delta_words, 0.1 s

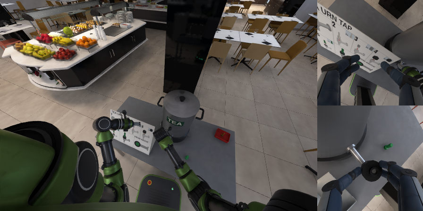R 78 822 302, 45 89 -7, 51 -32 -80, 37, tips 0 -27 144, 12 28 146, -12 27 146. L -174 651 348, 15 90 41, 98 -19 5, 47, tips 0 33 145, 12 -32 147, -12 -32 147. Base. Camera 991, 0 78 63, 100 0 0

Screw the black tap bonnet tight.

R away 1 ccw 2 close 13t500503499i500497500m500497500 L right 0 open 1t500500501i500500500m500500500 B500500500
